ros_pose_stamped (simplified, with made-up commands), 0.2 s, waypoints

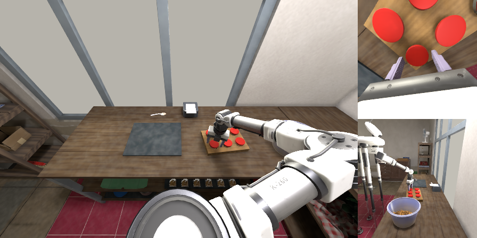R 664 -228 825, 0 0 -100, -36 -93 0, 71. Base. Head -1 45. Camera 251 -1 1456, 70 -1 -71, -1 -100 0
pose: {position: {x: 0.6644, y: -0.2283, z: 0.8251}, orientation: {x: 0.983, y: -0.185, z: 0.000, w: 0.002}}
gripper: {position: 0.0711}
base: {forward: 0.0000, left: 0.0000, turn_left: 0.000}
head: {pan: -0.014, tilt: 0.789}

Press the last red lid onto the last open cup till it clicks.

pose: {position: {x: 0.6655, y: -0.2284, z: 0.8458}, orientation: {x: 0.983, y: -0.185, z: 0.000, w: 0.002}}
gripper: {position: 0.0901}
base: {forward: 0.0001, left: 0.0001, turn_left: 0.000}
